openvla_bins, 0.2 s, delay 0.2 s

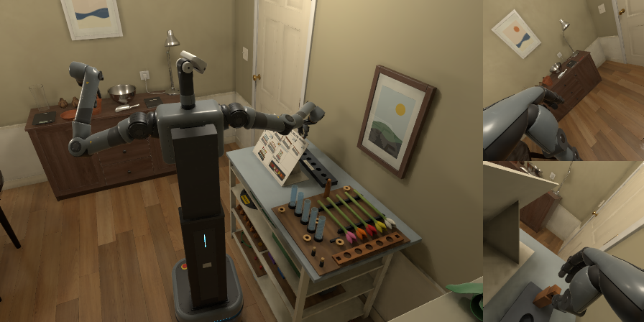R 405 -175 2100, -1 83 56, -35 -53 77, 33, tips 17 22 123, 26 71 125, 6 71 125, -13 41 67. L -756 -314 1660, 0 83 56, 25 54 -80, 96, tips 17 13 122, 29 -106 123, 6 -107 125, -18 -107 121. Base. Camera 1186, 0 -83 -56

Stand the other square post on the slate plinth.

128 116 120 128 128 128 88 128 128 128 128 128 128 128 128 128 128 128 128 128 128 128 128 128 128 255 128 128 128 128 128 128 128 128 128 128 128 128 128 128 128
